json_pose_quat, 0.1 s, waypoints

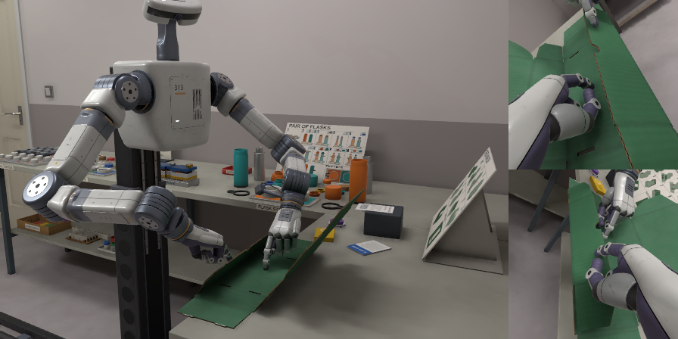R 450 -312 843, 5 12 -99, 33 93 13, 0, tips 33 78 95, 28 117 118, 6 40 64, -10 38 59, -22 37 54. L 510 -89 807, 1 -5 -100, -23 97 -5, 0, tips 33 -78 94, 28 -110 121, 6 -40 64, -10 -38 59, -22 -37 55. Base. Camera 1060 -1052 1280, -53 82 -20, 84 55 0
{"right": {"position": [0.450, -0.312, 0.843], "rotation": [0.013, 0.169, 0.983, 0.064], "gripper": 0.000, "thumb": [0.033, 0.078, 0.095], "index": [0.028, 0.117, 0.118], "middle": [0.006, 0.040, 0.064], "ring": [-0.010, 0.038, 0.059], "little": [-0.022, 0.037, 0.054]}, "left": {"position": [0.510, -0.089, 0.807], "rotation": [0.002, -0.114, 0.993, -0.024], "gripper": 0.000, "thumb": [0.033, -0.078, 0.094], "index": [0.028, -0.110, 0.121], "middle": [0.006, -0.040, 0.064], "ring": [-0.010, -0.038, 0.059], "little": [-0.022, -0.037, 0.055]}, "base": [0.000, 0.000, 0.000]}

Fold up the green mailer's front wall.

{"right": {"position": [0.413, -0.320, 0.848], "rotation": [0.008, 0.138, 0.989, 0.050], "thumb": [0.032, 0.078, 0.095], "index": [0.026, 0.115, 0.119], "middle": [0.005, 0.040, 0.064], "ring": [-0.010, 0.037, 0.059], "little": [-0.021, 0.037, 0.055]}, "left": {"position": [0.508, -0.085, 0.797], "rotation": [0.001, -0.110, 0.994, 0.002], "thumb": [0.033, -0.079, 0.094], "index": [0.029, -0.096, 0.125], "little": [-0.021, -0.037, 0.055]}}
